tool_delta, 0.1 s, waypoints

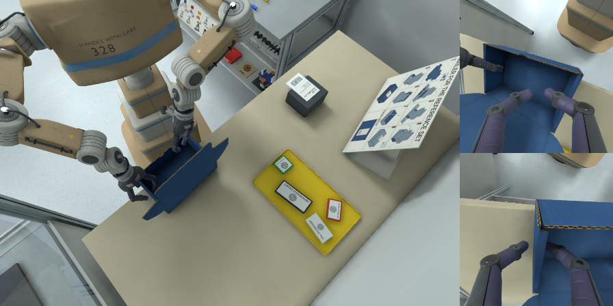R -299 1016 249, 28 94 -19, 69 -5 73, 26, tips 0 -21 146, 0 21 147. L -183 935 396, -20 92 -33, 42 38 82, 19, tips 0 21 145, 0 -14 145. Base. Camera 1860, -1 93 37, 100 1 0

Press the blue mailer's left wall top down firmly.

R491502492506492499499t500500500i500500500 L496526494484490517506t500501501i500494502 B500500500
